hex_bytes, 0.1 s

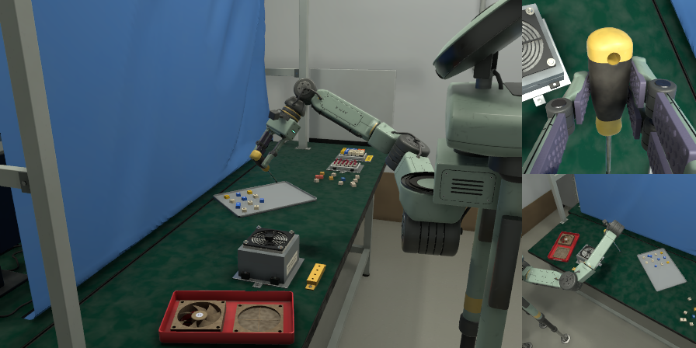R -6 419 1419, -57 78 -26, -68 -27 68, 31. Base. Camera 712, -1 31 95, 100 2 0

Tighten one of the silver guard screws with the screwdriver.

88C7918277AD9788E8FFF800800800
